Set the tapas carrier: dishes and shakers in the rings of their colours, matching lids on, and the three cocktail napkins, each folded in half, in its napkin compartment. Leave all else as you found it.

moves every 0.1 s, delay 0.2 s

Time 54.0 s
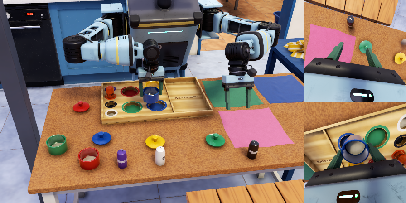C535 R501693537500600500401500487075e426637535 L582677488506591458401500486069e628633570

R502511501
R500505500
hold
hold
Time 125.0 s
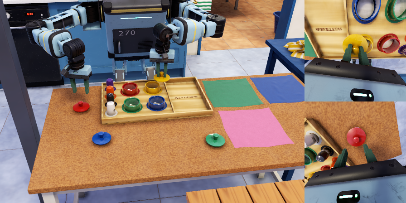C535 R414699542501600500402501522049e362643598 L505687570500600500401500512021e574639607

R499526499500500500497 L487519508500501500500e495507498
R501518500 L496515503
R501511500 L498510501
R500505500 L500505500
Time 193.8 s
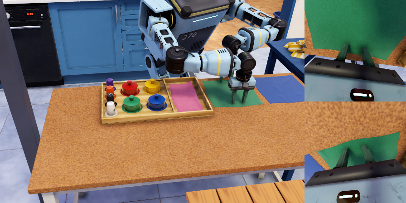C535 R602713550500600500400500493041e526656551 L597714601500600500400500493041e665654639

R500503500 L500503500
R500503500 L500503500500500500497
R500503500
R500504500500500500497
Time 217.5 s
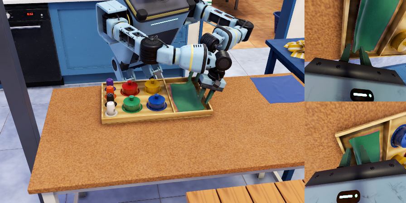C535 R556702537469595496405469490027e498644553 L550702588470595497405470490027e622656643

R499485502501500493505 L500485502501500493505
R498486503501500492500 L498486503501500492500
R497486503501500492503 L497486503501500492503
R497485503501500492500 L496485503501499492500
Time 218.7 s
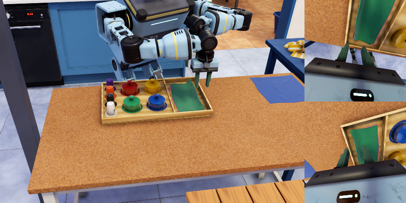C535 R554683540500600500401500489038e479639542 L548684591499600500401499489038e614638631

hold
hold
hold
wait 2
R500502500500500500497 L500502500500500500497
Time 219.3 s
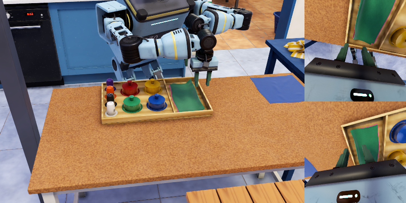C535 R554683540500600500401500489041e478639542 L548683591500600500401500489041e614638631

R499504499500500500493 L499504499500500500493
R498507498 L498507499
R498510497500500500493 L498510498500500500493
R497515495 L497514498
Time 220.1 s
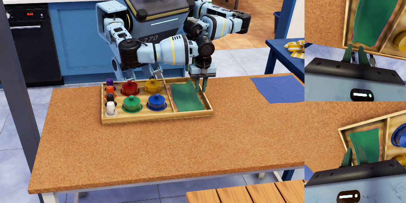C535 R552693537500600500401500489014e476643542 L546694590500600500401500489014e612643629

R497518495500500500496 L497518497500501500496
R499519496 L499519498
R502519497 L502519499
R505518499 L506517500
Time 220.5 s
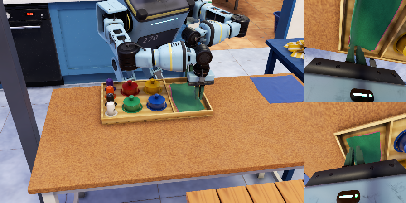C535 R551700535500600500401500489008e475647541 L545701589500600500401501490008e611647628

R508516500 L508516500
R508514501 L508514501
R506511501 L506511501
R504507500 L504507501
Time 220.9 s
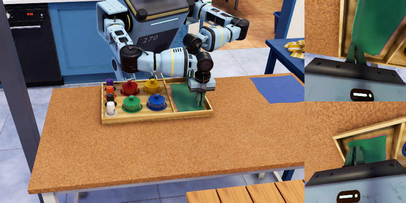C535 R553707535500600500401500489008e478650543 L548708589500600500401500490008e613651631

R503504501 L503504500
hold
hold
R500500499
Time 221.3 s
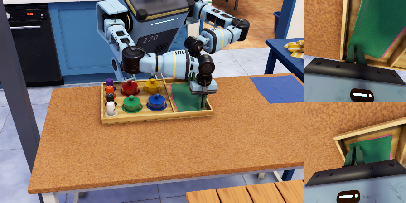C535 R555710535500600500401500489008e479651544 L549710589500600500401500490008e613652632

hold
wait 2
R500501500 L500501500
R500502500 L500502500
R500503500 L500502500
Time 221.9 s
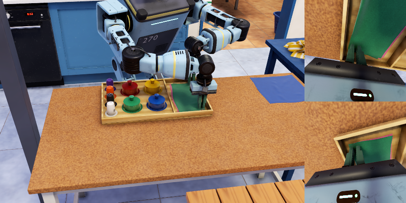C535 R555710535500600500401500489008e479652544 L549710589500600500401500490008e613652632

L500502500
R500502500 L500503500
R500502500
R500503500 L499502500
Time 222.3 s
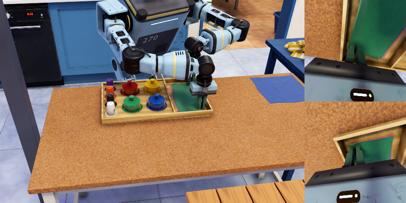C535 R555711535500600500401500489008e479652544 L549711589500600500401500490008e613652632

L499502500
R500502500 L500502500
R500502500 L500502500
L500502500
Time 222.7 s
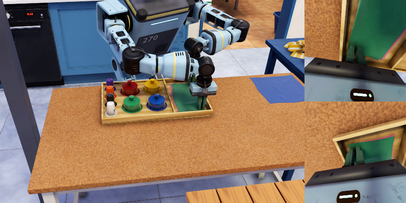C535 R555712535500600500401500489008e479652544 L549712589500600500401500490008e613653632

R500501500
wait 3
R500498500 L500499500
R500495500 L500496500
R500490500 L500491500
R500484500501500500503 L500485500500500500503
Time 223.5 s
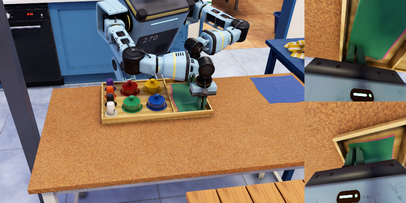C535 R555711535500600500401500489008e479652544 L549711589500600500401500490008e613653632

R500477501 L500478501
R500473502500500500510 L500473501500499501510
R500472504 L500472502
R499472506500500500511 L499472503500500500510
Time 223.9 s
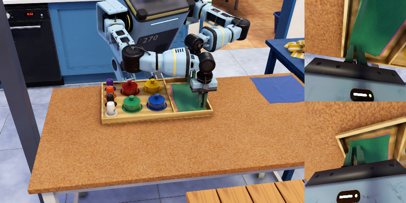C535 R555703536500600500401500489018e479648543 L549704589500600500401500490018e614648632

R498473507 L498473503
R498474507500500500506 L498474503500500500507
R499477506 L499477503e501484500
R500482504 L499482502500499500500
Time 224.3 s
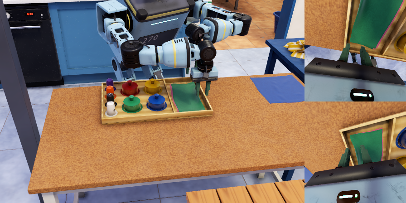C535 R554691538500600500401500489038e478642542 L549691590500600500401500489038e614642631

R500489503 L499488501
R500493502 L499493501
hold
R500499500500499500503
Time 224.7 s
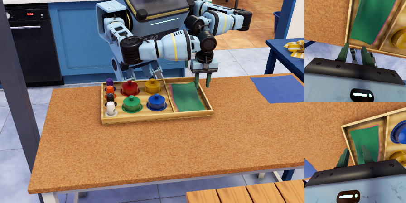C535 R554684540500600500401500489038e479639542 L548684591500600500401500488038e614638631

hold
R500500500500500500500
hold
hold
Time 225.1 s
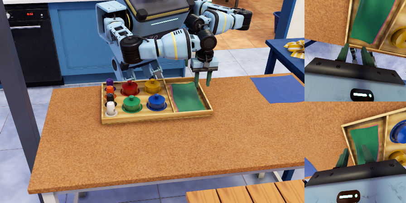C535 R554683540500600500401500489041e479639542 L548684591500600500401500488038e614638631

B501501500
B502503500
B503506500
L501500500 B504509500
B505513500
B507516500
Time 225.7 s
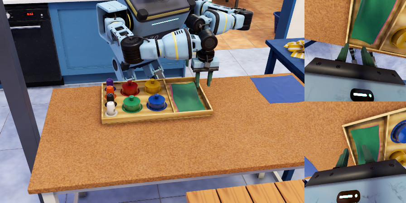C535 R557683540500600500401500489041e481639543 L551684591500600500401500488038e617638631

B509518500
B510521501
B511523501
B512526500
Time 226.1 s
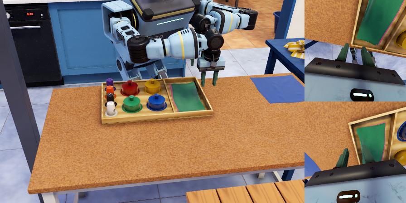C535 R564683541500600500401500489041e490639544 L558684593500600500401500488038e625638633

B513528500
B515530500
B516532501
B516534501
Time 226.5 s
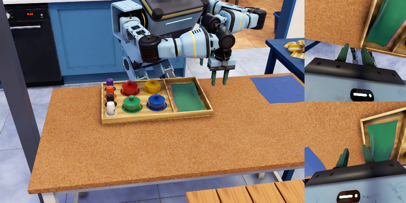C535 R579683544500600500401500488041e504639546 L573684595500600500401500488038e639638634

B516535500
B517537500
B518537501
B518538501
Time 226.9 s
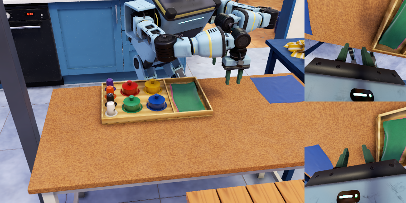C535 R594683546500600500401500488041e521639548 L588684597500600500401500488038e656638637

B518539500
B519539500
B519538501
B518538501
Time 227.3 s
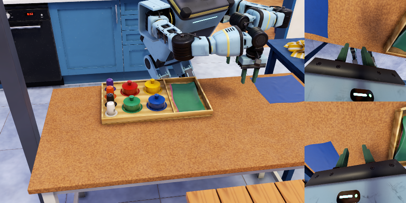C535 R615683549500600500401500488041e540639551 L609684600500600500401500488038e675638640

B518538500
B517538500
B517536501
B517535501
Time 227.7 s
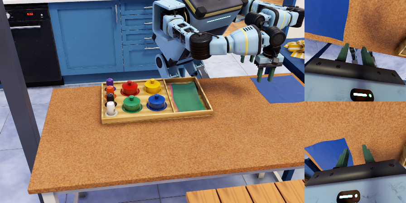C535 R632683551500600500401500488041e558639553 L625684602500600500401500488038e693638643

B516533500
B515532500
B514530500
B513528500
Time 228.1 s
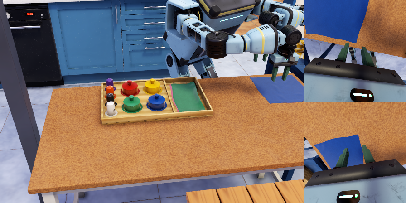C535 R651683554500600500401500488041e575639556 L644684605500600500401500487038e710638645

B512525501
B511522501
B509520500
B508517500
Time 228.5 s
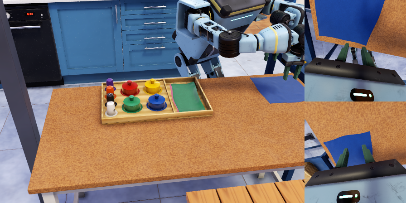C535 R663683556500600500401500488041e588639557 L657684607500600500401500487038e722638647

B507514500
B506512500
B504509500
B502505500
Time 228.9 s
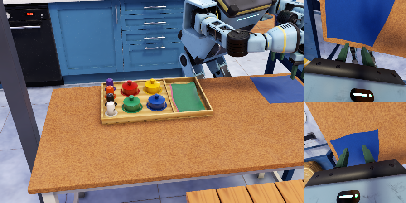C535 R670683557500600500401500488041e595639559 L663684608500600500401500487038e729638648

hold
hold
hold
R500500500
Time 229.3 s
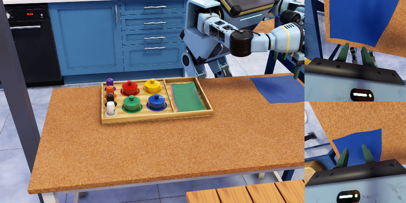C535 R672683557500600500401500488041e596639559 L665684608500600500401500487038e731638649

hold
hold
hold
R500503500 L500503500
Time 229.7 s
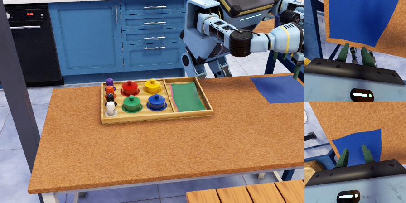C535 R672683557500600500401500488041e596639559 L665684608500600500401500487038e731638649

R500507501 L500507501
R499514501 L500514502
R499520501 L500521502
R499528502 L500528502500501500500
R499534503500501500500 L500533503
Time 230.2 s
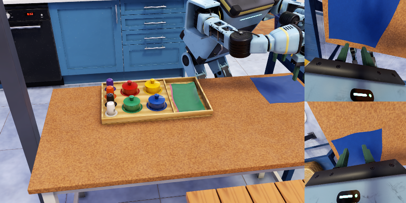C535 R671688557500600500401500488041e596642559 L665689609500600500401500487038e731641649

R500537502 L500536503
R500536502 L499536502
R500530501 L500530501
R500523500 L500523500e499509501
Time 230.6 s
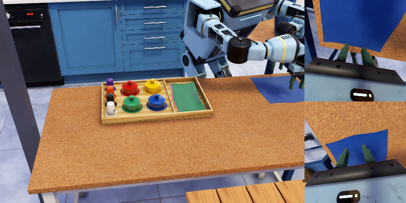C535 R671703558500600500401500489041e595650559 L665703610500600500401500488038e731650650

R500515500 L500515500
R500510500 L499509500500501500500
R500504500 L500504500
L500501500
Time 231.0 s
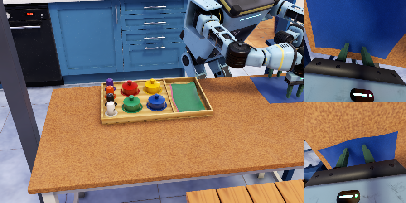C535 R671712559500600500401500489041e595654560 L665713610500600500401500489038e731654651

L500500500
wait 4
L499500500
hold
hold
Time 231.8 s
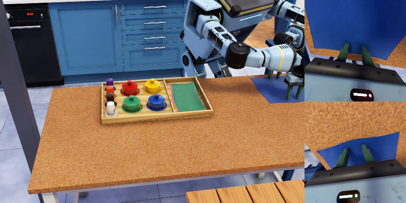C535 R671713559500600500401500489041e595654560 L665713610500600500401500489038e731654651

hold
R500501500
R500502500 L500502499
R500503500 L500503499
R500504500 L500503500
